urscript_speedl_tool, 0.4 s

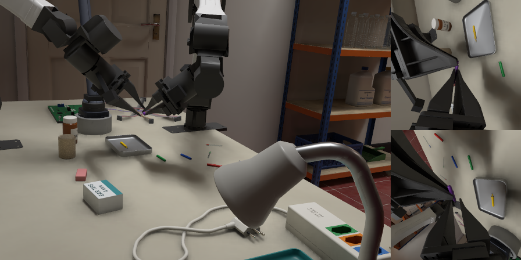R -114 224 931, 62 66 42, -64 74 -22, 16. L -94 221 916, -77 64 8, 64 77 -4, 5. Camera 339, 2 27 96, 100 -7 0

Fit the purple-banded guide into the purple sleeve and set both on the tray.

speedl(in_tool([-0.004, -0.004, -0.029, 0.02, 0.03, 0.01]), a=5) # right
rq_move(185) # right
speedl(in_tool([0.001, 0.003, 0.000, -0.03, 0.00, -0.03]), a=5) # left
rq_move(255) # left
